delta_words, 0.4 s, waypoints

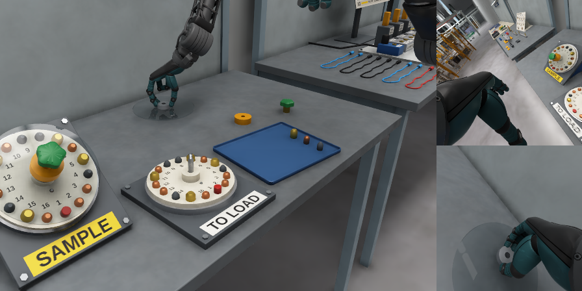R -164 456 1149, 0 100 0, -97 0 25, 32, tips 15 22 124, 24 69 125, 6 69 125, -10 40 61. L 156 71 589, 0 100 0, 68 0 73, 96, tips 15 12 123, 21 -106 124, 4 -106 125, -13 -107 122. Base. Camera 507, 1 47 88, 100 -1 0

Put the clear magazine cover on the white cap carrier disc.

R right 23 up 39 near 83 ccw 12 close 15t502520495i498489497m499491497r500501496 L right 0 tipaway 0
